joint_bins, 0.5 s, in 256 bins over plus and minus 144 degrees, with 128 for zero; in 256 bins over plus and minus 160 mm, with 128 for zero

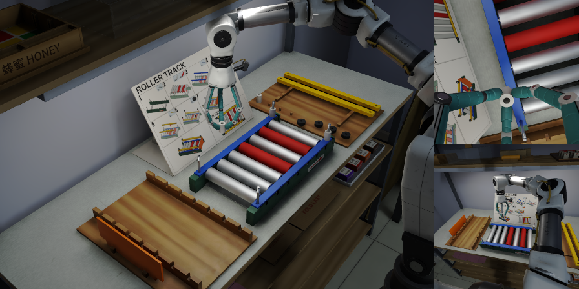R joints 118 12 -114 63 -62 84 91, 636 22 984, 0 0 -100, -70 72 0, 15, tips 0 -13 199, 13 7 199, -12 7 199. Torso joints 280. Base. Camera -110 938 1815, 51 -61 -61, -77 -64 -1

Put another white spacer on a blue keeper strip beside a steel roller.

126 118 129 119 129 129 129 0 128 128 128 128 128 128 128 128 128 128 128 128 128
